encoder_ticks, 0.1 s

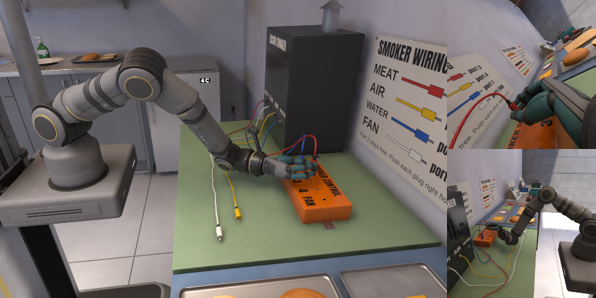R joints 25 57 26 100 26 -77 57, 649 -123 89, 100 -1 0, -1 -100 4, 8, tips 12 26 105, 20 47 105, 5 46 105. Torso joints 539. Base. Camera 378 -700 456, 9 88 -46, 99 -11 -3
2331,2696,2347,3183,2339,1166,2699,8,12,26,105,20,47,105,5,46,105,539,0,0,2048

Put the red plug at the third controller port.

2324,2723,2338,3171,2329,1155,2708,0,13,39,101,19,42,103,5,40,102,539,0,0,2048
